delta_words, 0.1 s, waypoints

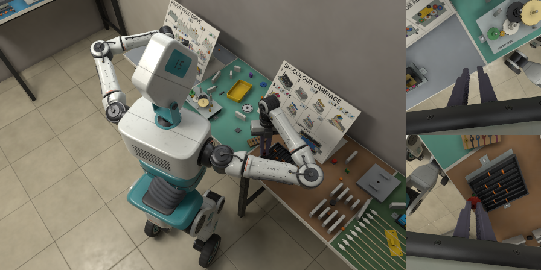R 199 1216 744, 0 98 -19, 100 0 2, 11. L -220 1212 1222, 0 100 0, 30 0 -96, 19. Base. Camera 2150, -5 82 57, 100 6 0

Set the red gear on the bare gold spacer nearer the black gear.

R left 19 away 28 ccw 2 close 11 L down 1 away 1 ccw 1 B500500500
